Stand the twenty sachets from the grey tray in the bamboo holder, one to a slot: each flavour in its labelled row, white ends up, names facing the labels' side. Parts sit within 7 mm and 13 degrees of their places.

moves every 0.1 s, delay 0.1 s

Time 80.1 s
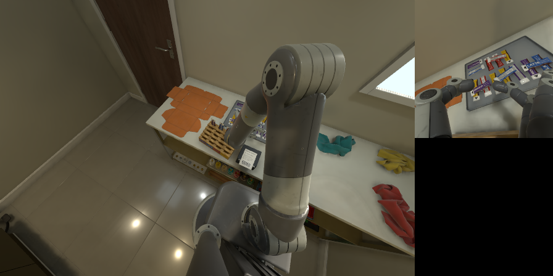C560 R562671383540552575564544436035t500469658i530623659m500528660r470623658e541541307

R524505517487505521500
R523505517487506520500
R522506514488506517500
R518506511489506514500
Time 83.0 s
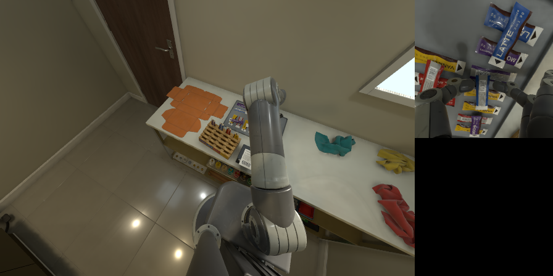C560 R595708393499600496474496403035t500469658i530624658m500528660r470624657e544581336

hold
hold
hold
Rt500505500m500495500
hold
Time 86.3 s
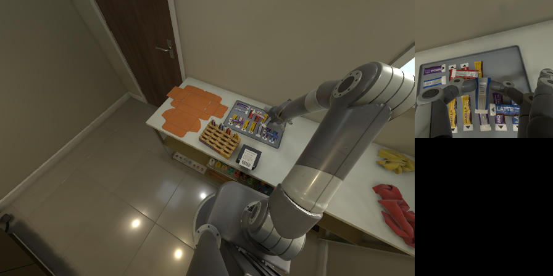C560 R615687402520578559580521444023t500474658i530619662m500520660r470613666e591552304

R514498506514486491500e557522475
R515499506517487490500e561532472
R518499507521487489500e561542470
R519499507524489488500e557552472
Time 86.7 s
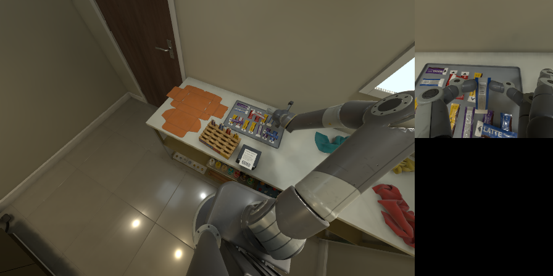C560 R621685405518558580593517467023t500474658i530619662m500520660r470613666e615565293

R519501507526492488500
R518502508527496488500
R518504509527500487500
R518507508525502487500
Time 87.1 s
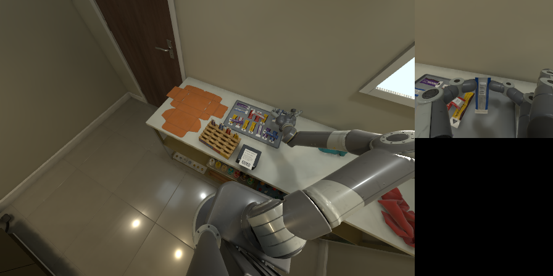C560 R629683409519524595597508479023t500474658i530619662m500520660r470613666e629584286

R516512507517503490500
R512517505510502494500
R505517502504501497500
R500514498
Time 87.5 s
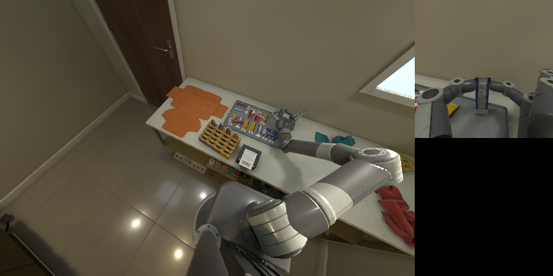C560 R636687412524500597597500476023t500474658i530619662m500520660r470613666e635608286

R498509494
R497507490498501501500
R496508485494500501500
R496508483491500502500
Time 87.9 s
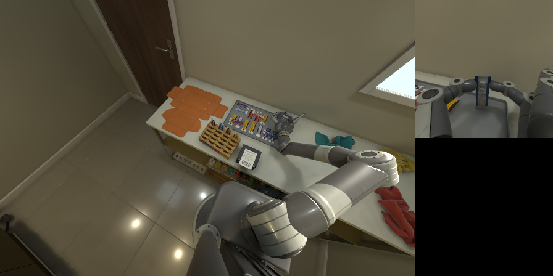C560 R634691408524503597597499476024t500474658i530619662m500521660r470613666e636610284

R496510482486500502500
R496511484481500502500e490457507
R496512486476501503500e481444514
R496512488472501504500e471437520
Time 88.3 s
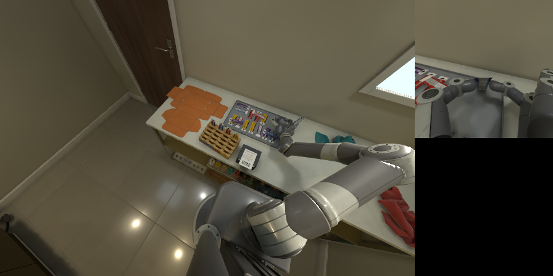C560 R633697401524530592597497476024t500474658i530619662m500521660r470613666e632593286

R497512490469501505500
R498511492468502505500
R498509495470502505500
R498507496472502506500t500502499
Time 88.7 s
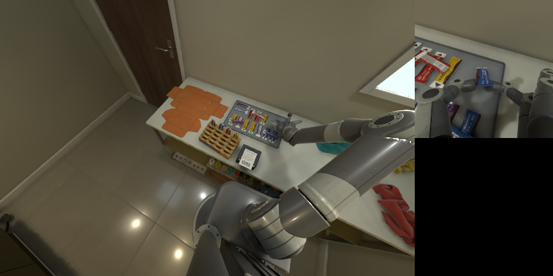C560 R632703396522568570597494476020t500475658i530619662m500518659r470613666e615570298

R499506497475502505500m500499500
R499504499478502505500t500501500i500506495m500501500r500511491
R499505500478502505500t500501500i500504497m500499500r500508494
R499506499478501504500i500501499r500502498
